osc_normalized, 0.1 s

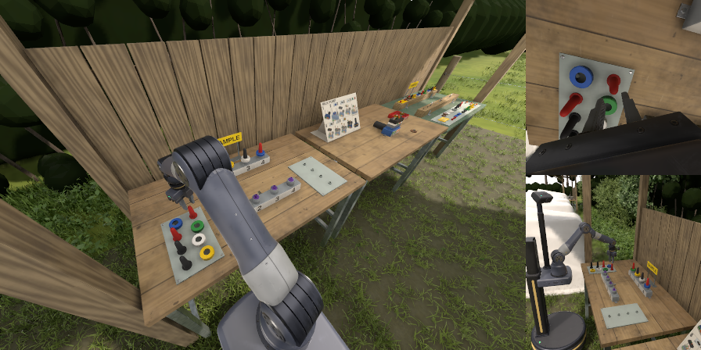R 606 115 959, -1 0 -100, 50 -87 0, 32. Base. Camera 12 108 1579, 62 -41 -67, -55 -84 0

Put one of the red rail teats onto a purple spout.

[0.010, 0.007, 0.000, -0.004, 0.005, 0.019, 0.42, 0.000, 0.000, 0.000]
